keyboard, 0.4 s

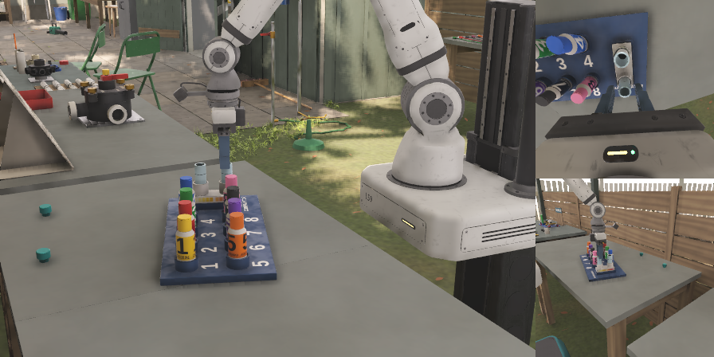R -95 426 1394, 0 100 0, -10 0 100, 36. Base. Camera 1383, 0 32 95, 100 1 0

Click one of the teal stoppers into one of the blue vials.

> a75 r14 s3 k1 j3 z9
